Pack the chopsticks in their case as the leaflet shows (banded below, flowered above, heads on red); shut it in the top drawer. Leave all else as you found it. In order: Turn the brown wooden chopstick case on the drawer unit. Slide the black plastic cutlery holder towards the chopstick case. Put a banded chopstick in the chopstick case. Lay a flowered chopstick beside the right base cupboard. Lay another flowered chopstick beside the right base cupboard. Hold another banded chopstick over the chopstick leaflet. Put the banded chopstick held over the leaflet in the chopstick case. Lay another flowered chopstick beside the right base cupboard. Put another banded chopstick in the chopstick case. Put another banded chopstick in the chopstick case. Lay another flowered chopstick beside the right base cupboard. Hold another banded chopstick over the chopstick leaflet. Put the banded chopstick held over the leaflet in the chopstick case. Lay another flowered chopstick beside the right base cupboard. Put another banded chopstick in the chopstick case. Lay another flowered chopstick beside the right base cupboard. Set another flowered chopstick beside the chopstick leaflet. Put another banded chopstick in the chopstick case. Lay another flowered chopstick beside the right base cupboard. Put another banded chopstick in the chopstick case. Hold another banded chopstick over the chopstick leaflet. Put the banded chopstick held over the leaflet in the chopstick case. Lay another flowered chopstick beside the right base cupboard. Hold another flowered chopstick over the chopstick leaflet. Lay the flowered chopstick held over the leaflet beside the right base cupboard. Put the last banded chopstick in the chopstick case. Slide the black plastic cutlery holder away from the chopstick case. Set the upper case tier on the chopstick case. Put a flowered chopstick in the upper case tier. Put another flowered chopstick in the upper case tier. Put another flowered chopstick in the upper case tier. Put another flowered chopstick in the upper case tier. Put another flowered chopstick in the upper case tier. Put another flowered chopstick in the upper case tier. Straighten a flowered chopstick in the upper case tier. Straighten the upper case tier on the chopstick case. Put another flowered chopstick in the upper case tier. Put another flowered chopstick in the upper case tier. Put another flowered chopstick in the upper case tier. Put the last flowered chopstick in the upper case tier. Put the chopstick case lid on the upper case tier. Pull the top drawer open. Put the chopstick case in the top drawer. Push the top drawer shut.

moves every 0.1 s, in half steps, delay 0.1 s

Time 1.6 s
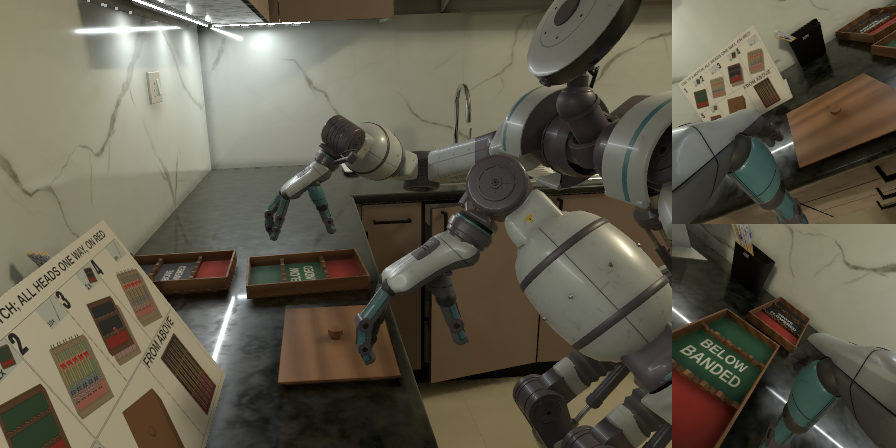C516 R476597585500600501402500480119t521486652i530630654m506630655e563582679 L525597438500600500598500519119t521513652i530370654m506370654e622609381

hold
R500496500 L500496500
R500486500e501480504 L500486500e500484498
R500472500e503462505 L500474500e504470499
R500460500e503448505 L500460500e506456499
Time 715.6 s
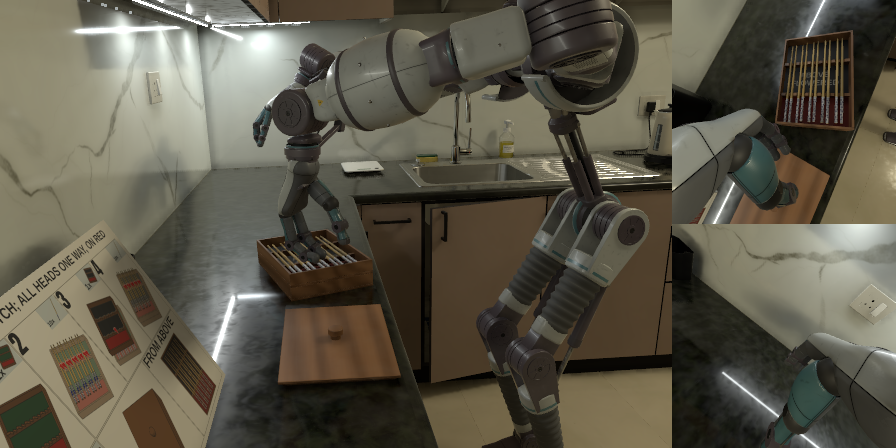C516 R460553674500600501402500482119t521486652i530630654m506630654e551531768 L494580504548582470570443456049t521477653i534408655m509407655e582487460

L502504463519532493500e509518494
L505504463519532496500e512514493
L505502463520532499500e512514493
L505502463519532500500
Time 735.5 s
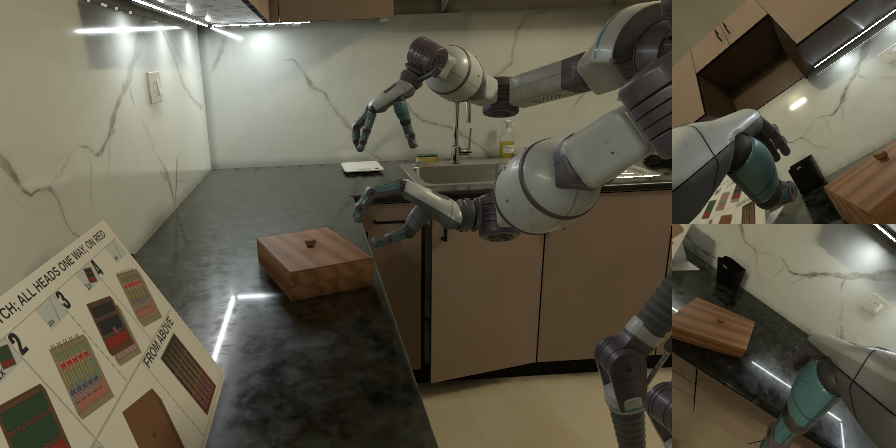C516 R535553630500600501400500492119t521486652i530630654m506630654e632531716 L516576515414550493550587505044t521474653i533410654m509409654e608513429

B470535493
B471533493
B473531494
B476529494
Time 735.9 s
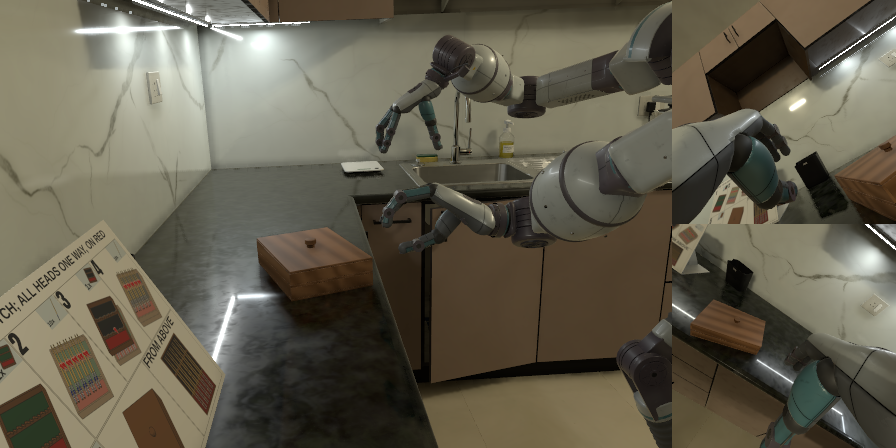C516 R550553620500600501400500494119t521486652i530630654m506630654e649531704 L529576506414550495550587504044t521474653i533410654m509409654e619513417

B478526495
B480523496
B483520496
B486517496
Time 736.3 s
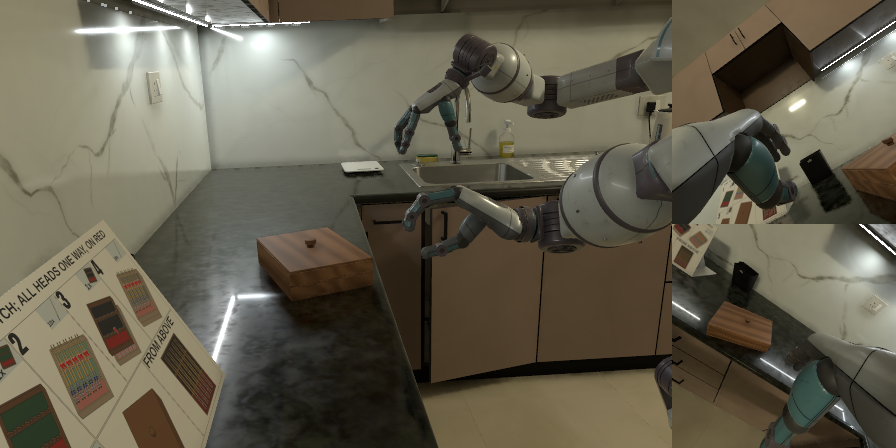C516 R560553612500600501400500495119t521486652i530630654m506630654e661531694 L538576498414550496550587503044t521474653i533410654m509409654e627513408

B488514497
B491510498
B494507499
hold
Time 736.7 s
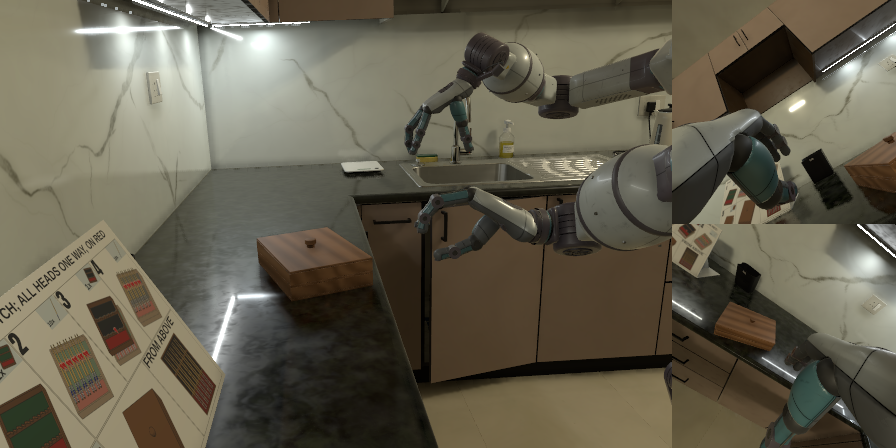C516 R566552608500600501400500496119t521486652i530630654m506630654e668531689 L542576495413550497550587503044t521474653i533410654m509409654e631513404

hold
hold
E498504
E485524
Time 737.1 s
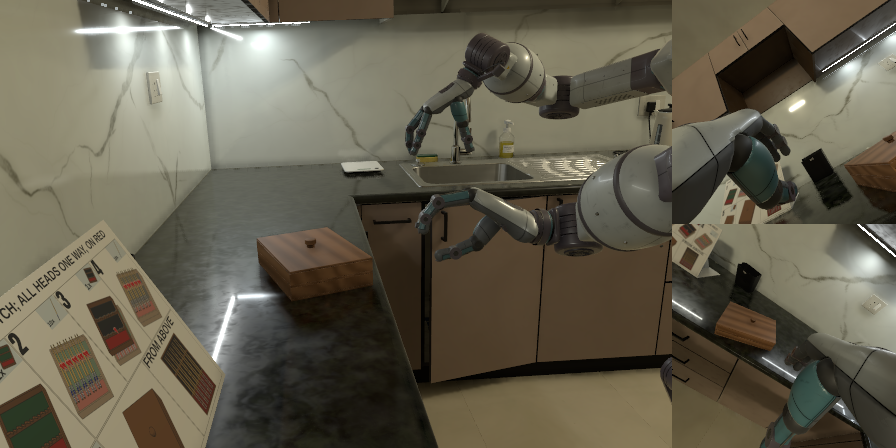C516 R566553608500600501400501496119t521486652i530630654m506630654e669531688 L542576495414550496550587503044t521474653i533410654m509409654e632513403

E467553
E450579
E445587
E455571
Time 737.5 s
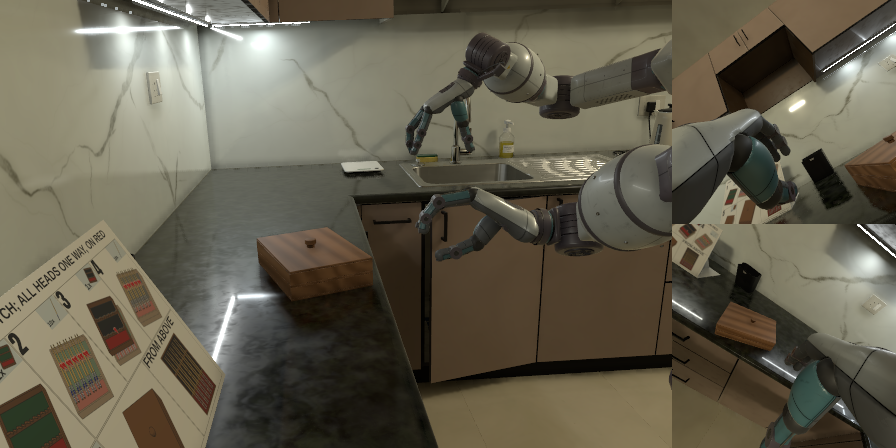C516 R566553608500600501400500496119t521486652i530630654m506630654e669531688 L543576495413550496550587503044t521474653i533410654m509409654e632513403

hold
hold
hold
hold
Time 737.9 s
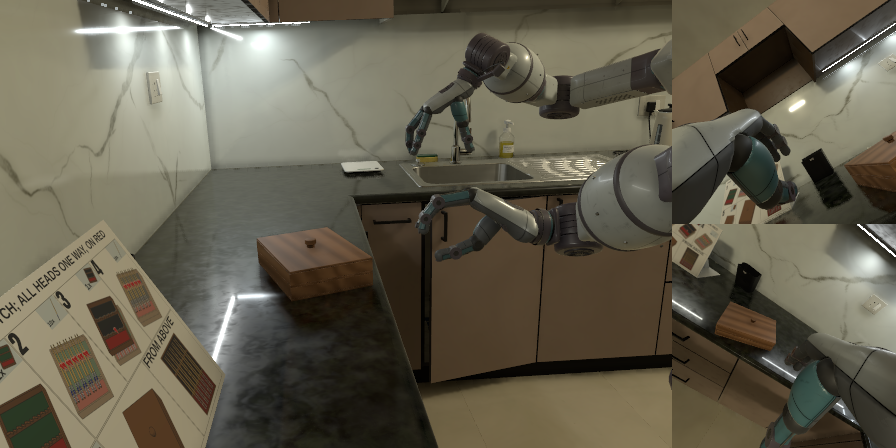C516 R566553608500600501400500496119t521486652i530630654m506630654e669531688 L543576495413550496550587503044t521474653i533410654m509409654e632513403

hold
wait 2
L504536501
L508570501502500502500e495548515
L510594502e504576513
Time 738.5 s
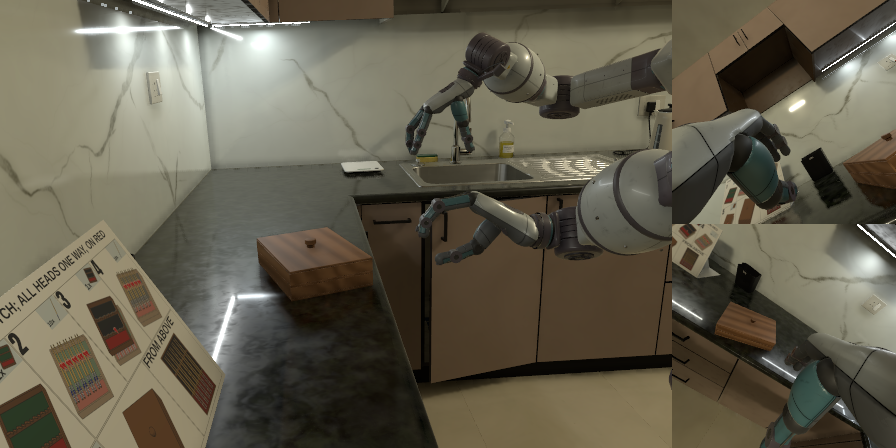C516 R566553608500600501400500496119t521486652i530630654m506630654e669531688 L543581495414550496550587503044t521474653i533410654m509409655e632515403

L506588501e510578512
L506590499e507570516
L508586501e500554522
L510590502e497552528
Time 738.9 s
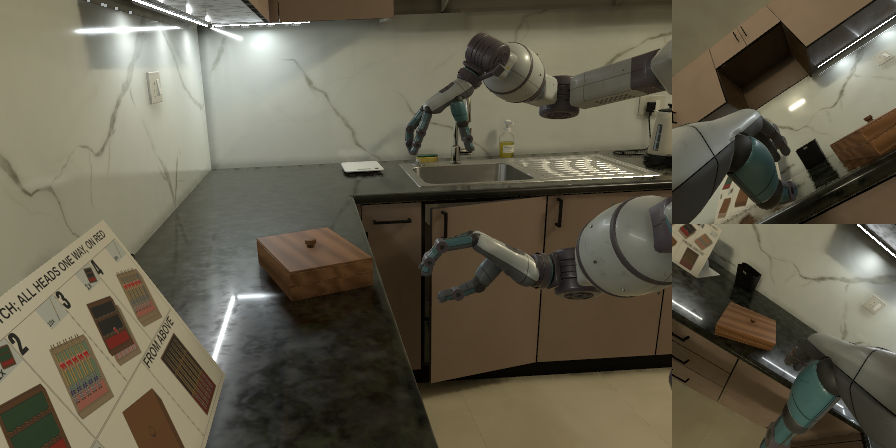C516 R566553608500600501400500496119t521486652i530630654m506630654e669531688 L544599495413549497549587504044t521474653i533410654m509409654e633529406

L506588503498500500500e499550528
L506590501e499552528
L506588501498500498500e501550531
L506580501e501546529
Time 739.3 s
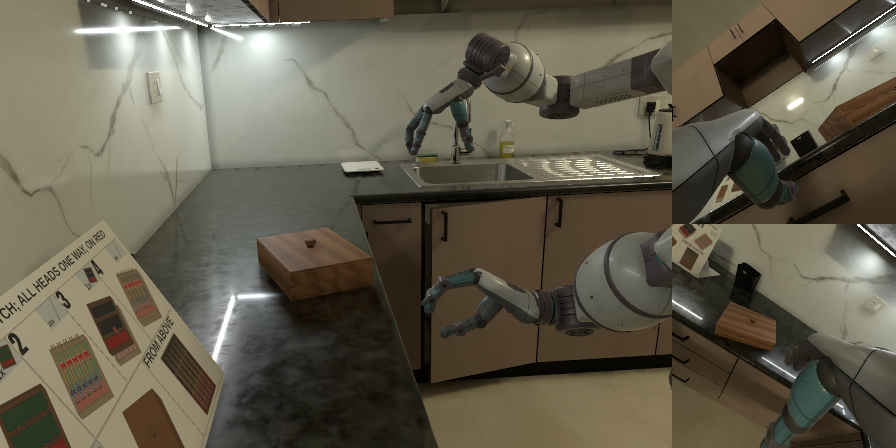C516 R566553608500600501400501496119t521486652i530630654m506630654e669531688 L546618495413549496549587503044t521474653i533410654m509409654e632540413

L502564502e501538527
L498546500
L490520500
L488508498
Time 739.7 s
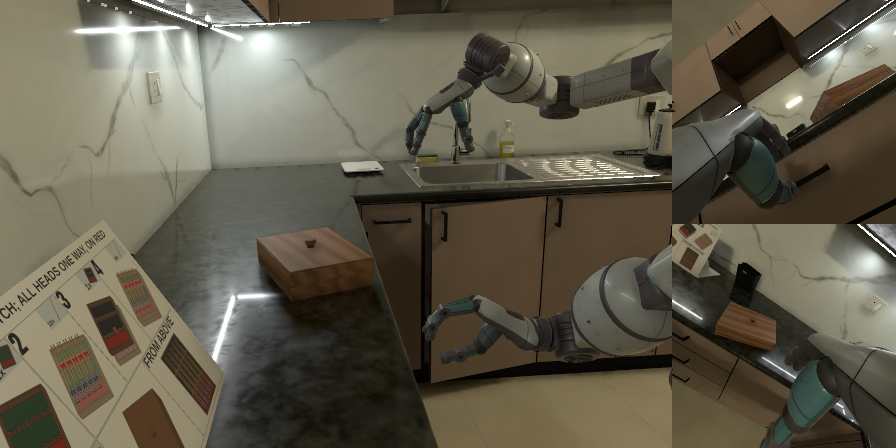C516 R566553608500600501400500496119t521486652i530630654m506630654e669531688 L545629496413550496549587502044t521474653i533410654m509409654e633549418

L492506499
hold
L498500500e507508495
Le509508494
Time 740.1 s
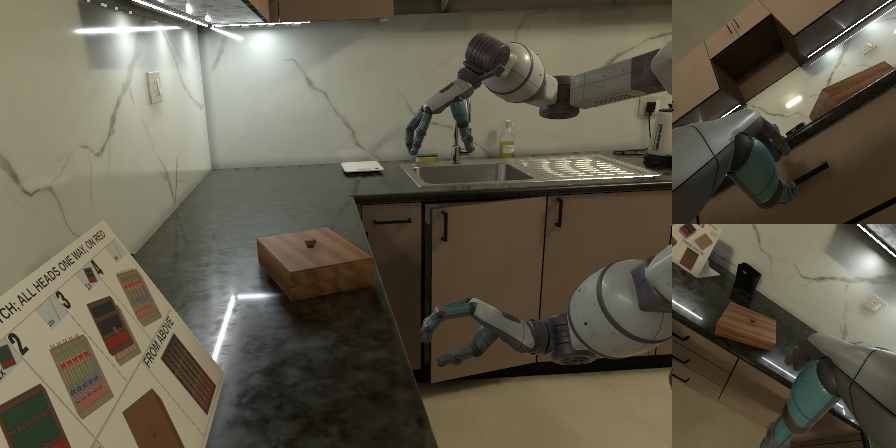C516 R566553608500600501400500496119t521486652i530630654m506630654e669531688 L544630496413550496550587502044t521474653i533410654m509409654e633549419

hold
hold
L500502500
L494504501
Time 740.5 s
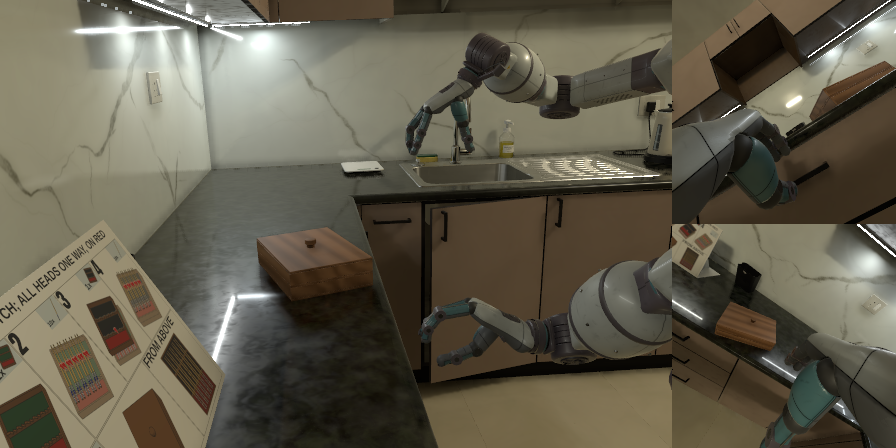C516 R566553608500600501400500496119t521486652i530630654m506630654e669531688 L544630495413550496550587503044t521474653i533410654m509409654e634550418

L472516499
L448530497
L440534497e485518538
L443530500e485514538
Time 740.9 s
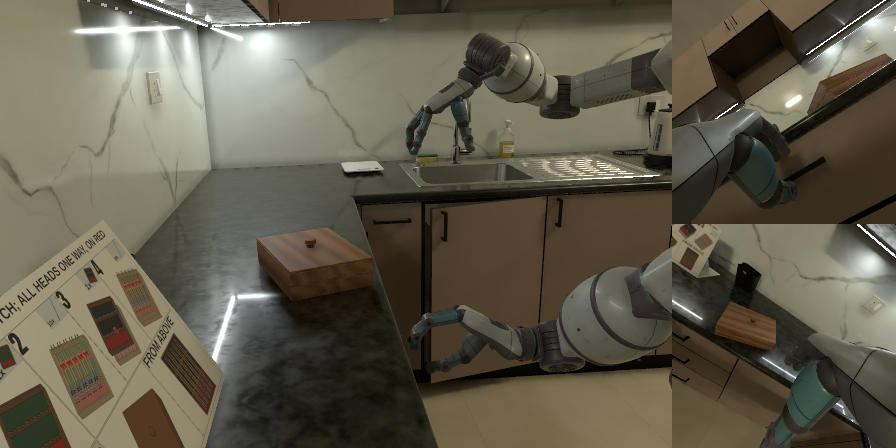C516 R566553608500600501400500496119t521486652i530630654m506630654e669531688 L537634495413550496550587503044t521474653i533410654m509409654e633553421

L460522499e489510528
L474514497498498500500
L484510499
L484508499
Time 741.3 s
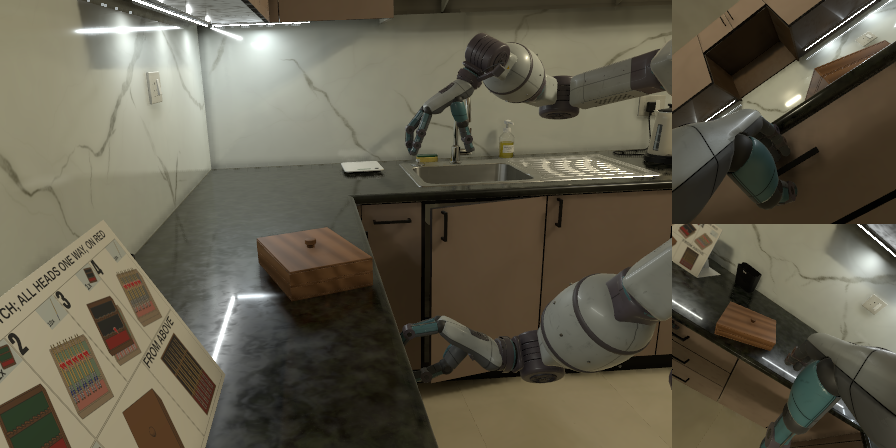C516 R566553608500600501400500496119t521486652i530630654m506630654e669531688 L529639495413550495550587502043t521474653i533411654m509410654e631555427

L484508499
L486508498500500498500i501497501
Li501496501
Li501495501
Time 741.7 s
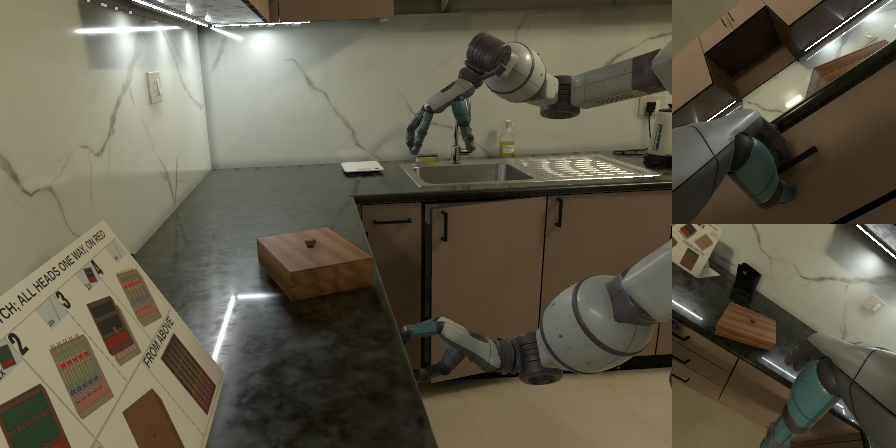C516 R566552608500600501400500496119t521486652i530630654m506630654e669531688 L529639495413549495549587502042t521474653i533413654m509411654e631556428

L488504498t500498500i501497501m500500501
L492504499t500495500i501502501m500503501
L496504499t500495500
Lt500495500i500503501m500504501
L498500498t500496500i500504500m500505500
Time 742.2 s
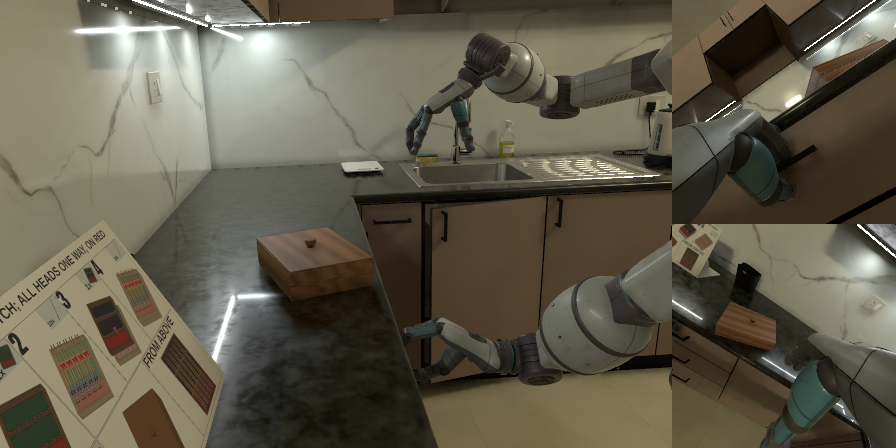C516 R566553608500600501400500496119t521486652i530630654m506630654e669531688 L529640495413549495549587502034t521470653i534416654m509414654e631557428

L498498498t500496500i500504500m500505500
Lt500496500i500505500m500505500
Lt500496500i500504500m500505500
Lt500496500i500504500m500505500
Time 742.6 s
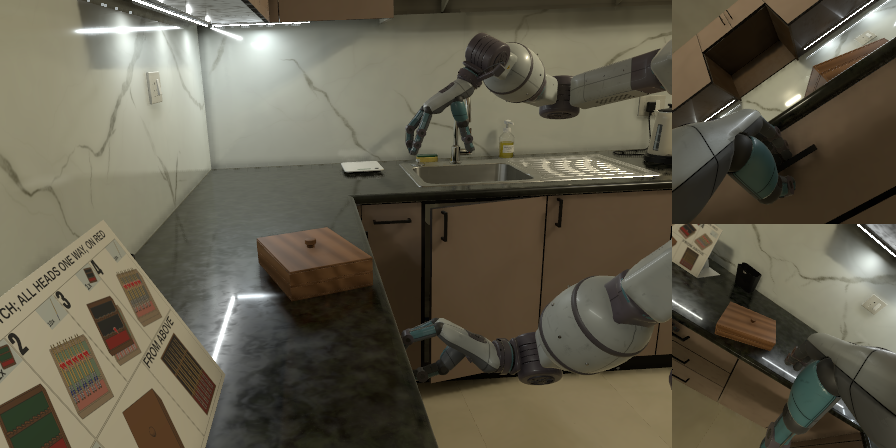C516 R566553608500600501400500496119t521486652i530630654m506630654e669531688 L529640495413550495550587502024t522465653i534421654m509420655e631556428

Lt500496500i500505500m500505500
Lt500496500m500505500
Lt500496500i500505500m500505500
Lt500496500i500505500m500505500
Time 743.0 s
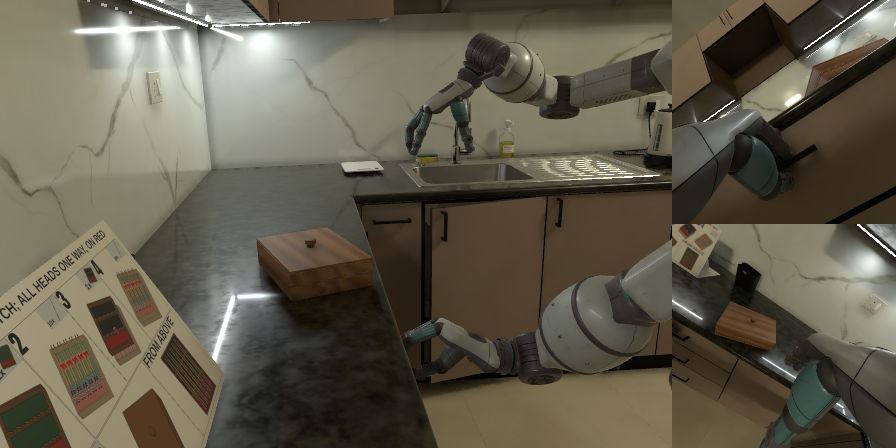C516 R566553608500600501400500496119t521486652i530630654m506630654e669531688 L529640495413550495550587502014t522461653i534426655m509426655e631556428

Lt500496500i500505500m500505500
Lt500495500i500501500m500501500
Lt500495500
Lt499495500
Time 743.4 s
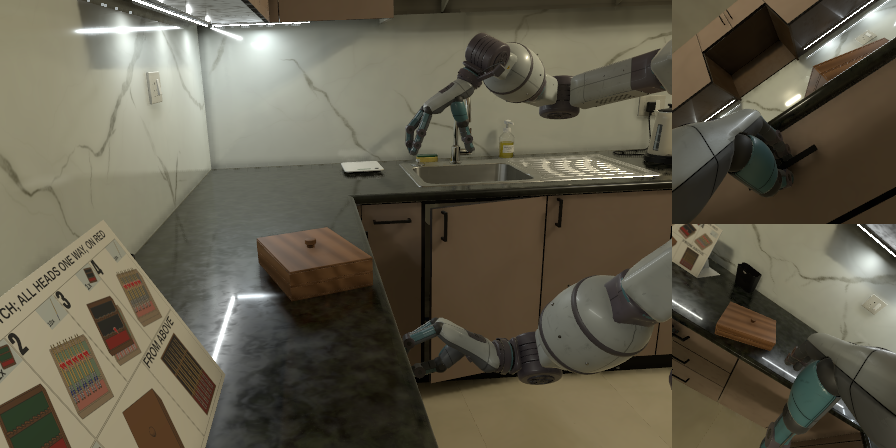C516 R566553608500600501400500496119t521486652i530630654m506630654e669531688 L528640495413550495550587502006t522456653i534429655m509430655e631556428

Lt499495500
Lt500496499i499504499m500504499
Lt502486495i498509497m499509496
Lt503476490i497514495m499514494
L504500501t504473488i497515494m499513493
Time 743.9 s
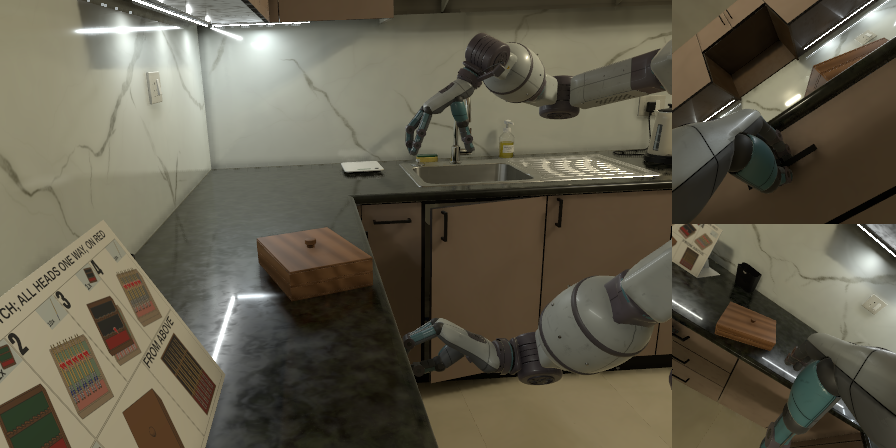C516 R566553608500600501400500496119t521486652i530630654m506630654e669531688 L528640495413550495550587502001t522452653i533430655m509431654e631556428

L522498502t503474489m499512494
L546494502i498515494e507496481
L578494506e515496472
L602494508i497515494e521500465
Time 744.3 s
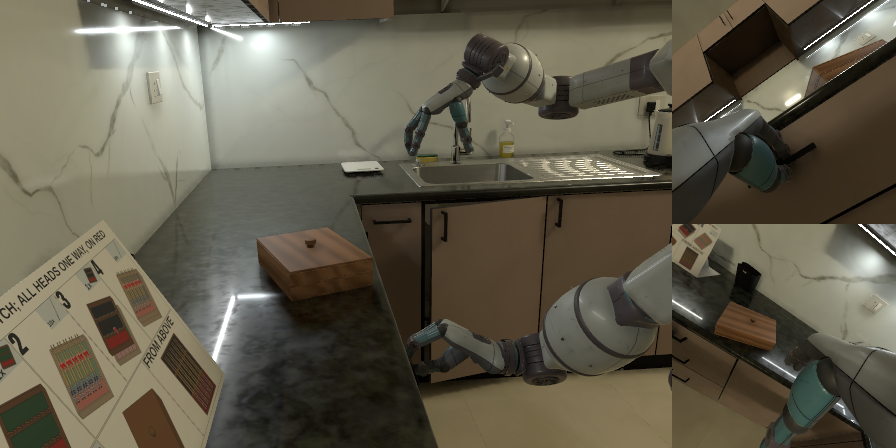C516 R565553608501600501400501496119t521486652i530630654m506630654e669531688 L532640495414550495550587502000t522449652i534430654m509433654e631556427

L616494509e527506462
L617494507e540520456
L611494506e551528456
L606494507t503475489i498511496e545524463
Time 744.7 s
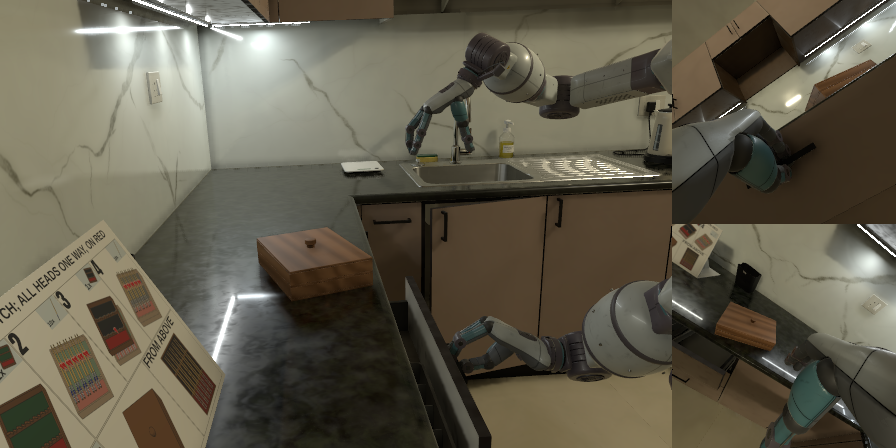C516 R566553608500600501400500496119t521486652i530630654m506630654e669531688 L555641496414550495550586502000t522449652i533432654m508435653e637558419

L608494507e549528464
L611494506e555532463
L613494506e566538463
L613492506e567538467
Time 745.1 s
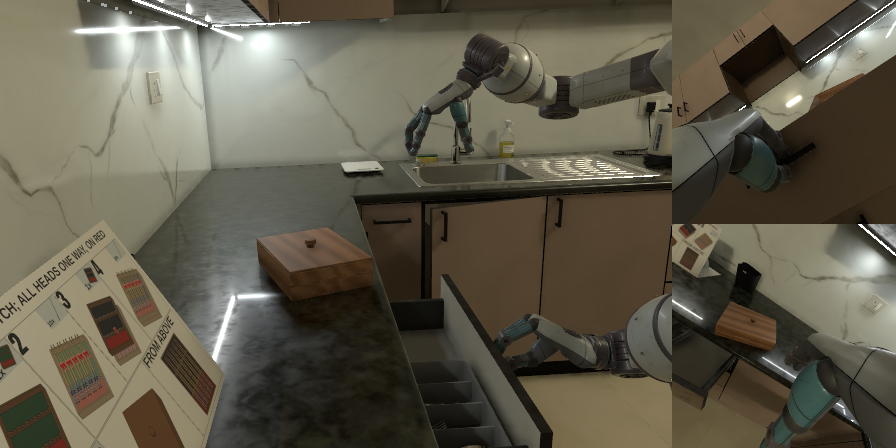C516 R565553608501600501400501496119t521486652i530630654m506630654e669531688 L577641497414550495550586502000t522449652i533432654m508436653e648565412

L610492508e570540470
L610492508e570538472
L611492506e576538475
L613492506m500507496e575536479
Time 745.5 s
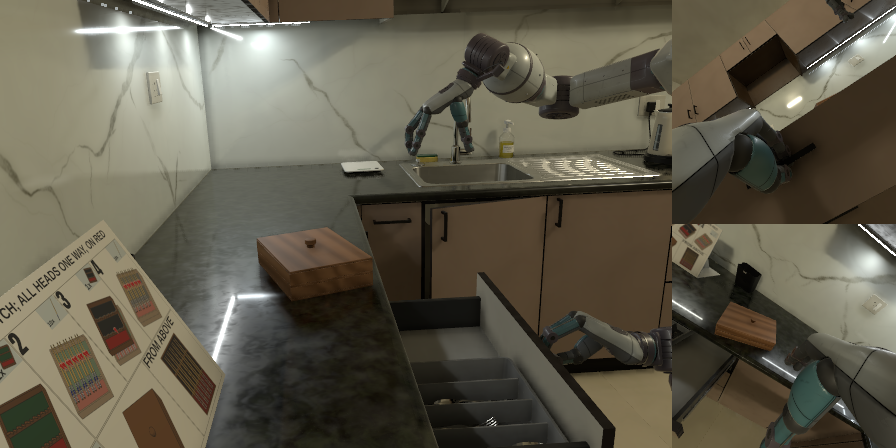C516 R565553608501600501400501496119t521486652i530630654m506630654e669531688 L599641498414550495550586502000t522449652i533433654m508436653e662573406

L615492506e579536480
L612492508e582534482
L604492507e586532483
L592492506e575526487
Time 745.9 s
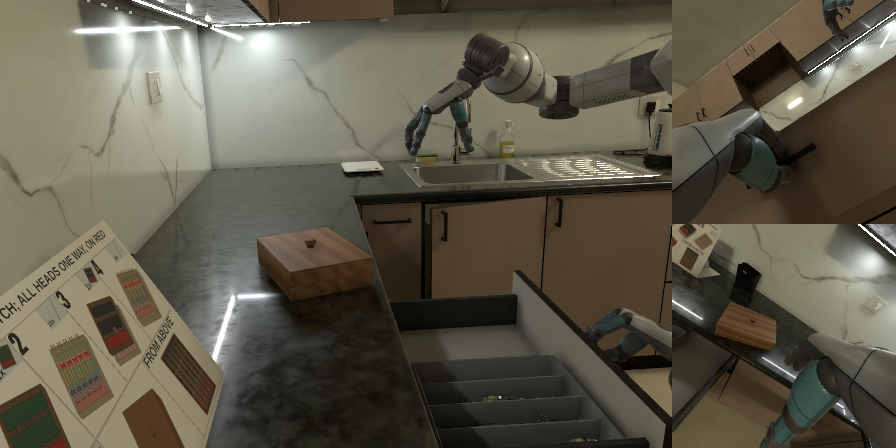C516 R565553608500600501400501496119t521486652i530630654m506630654e669531688 L621641499414550495550586502000t522450652i533433654m509436653e678581402

L574492505e565520489
L556492504e556516492
L542494504t503474489i498511496m498508495e542510493
L536494502e523504496
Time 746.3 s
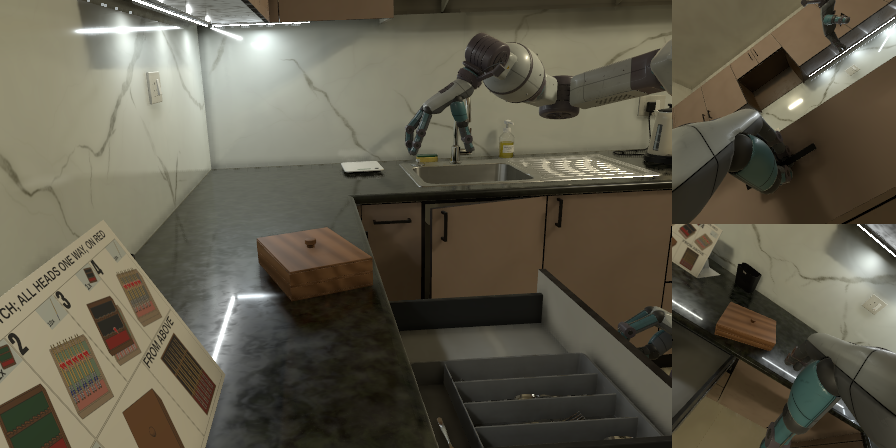C516 R566553608500600501400500496119t521486652i530630654m506630654e669531688 L635641500413550495550587502000t522450652i533434653m509437652e692586400

L526492503
hold
hold
L502494500
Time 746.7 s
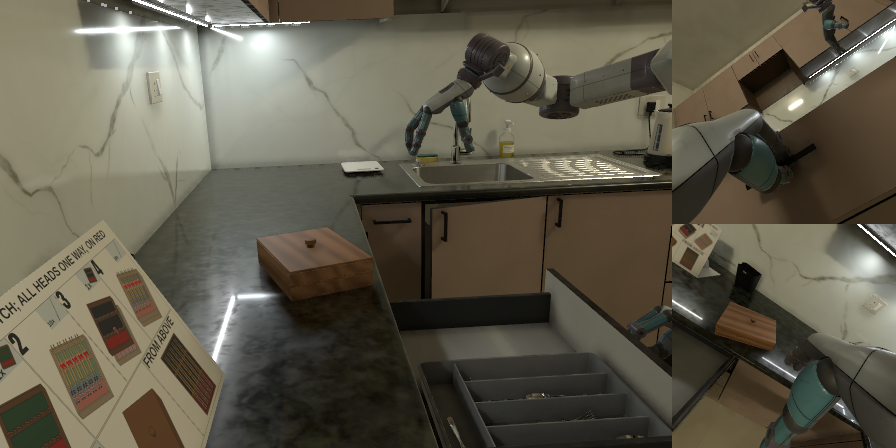C516 R566553608501600501400501496119t521486652i530630654m506630654e669531688 L638640500413550496550587502000t522451652i533435653m508438652e695586400

hold
hold
Ri502500500m501500500
Ri503500500m502500500
Ri503500500m503500500
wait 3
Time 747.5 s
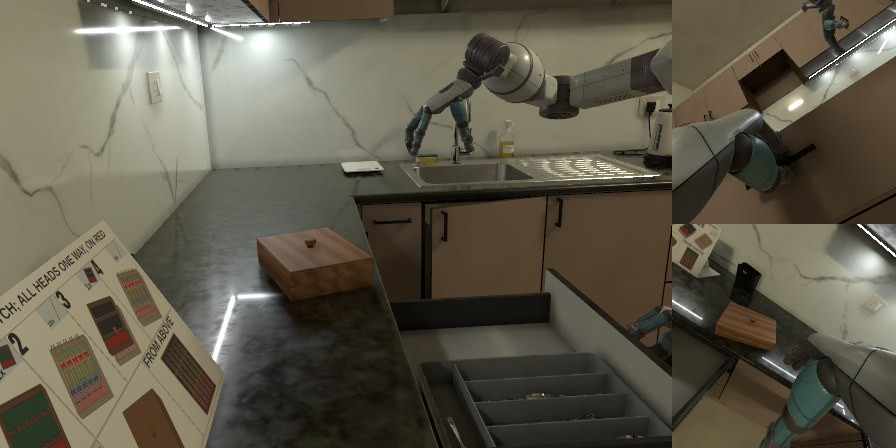C516 R566553608501600501400501496119t521486652i533629654m509630654e669531688 L638641500413550496550587502000t522450652i533435653m508438652e695586400

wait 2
R502500500
R503502496496502499500
R503506492492504497500
R502508488489504494500
R503510482483506491500e496500497
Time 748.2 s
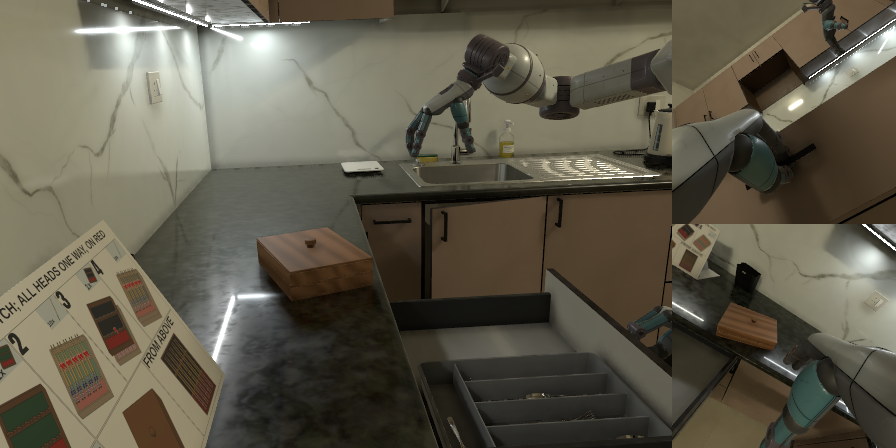C516 R566554607502600497400502497119t521486652i533629654m509630654e669531688 L638641500413550496550587502000t522450652i533435653m508438652e695586400

R504512478480508488500e496500499
R505514474476512486500e494502497
R505518470473514483500e496506497
R506516467469516482500e498506498
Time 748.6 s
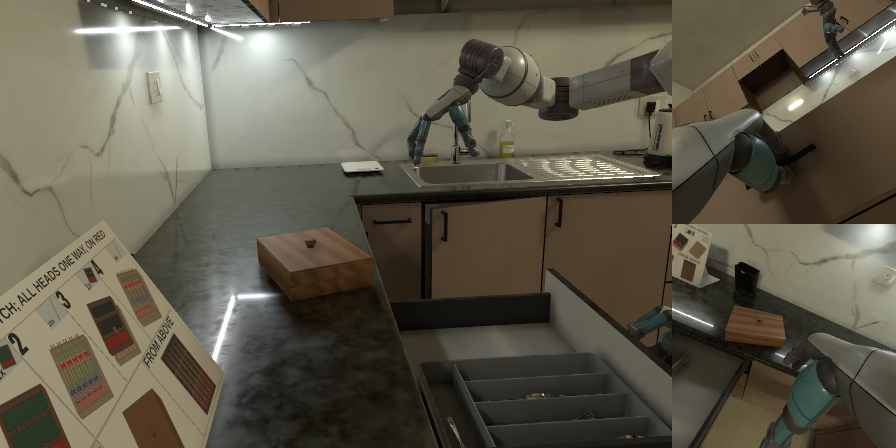C516 R567557601511598482401511503119t521486652i533629654m509630654e668532688 L638641500413550496550587502000t522450652i533435653m508438652e695587400

R506516465465518479500e499508496
R505514460462522475500e497508495
R504510458459524470500e495506495
R504510456457526468500e495508495
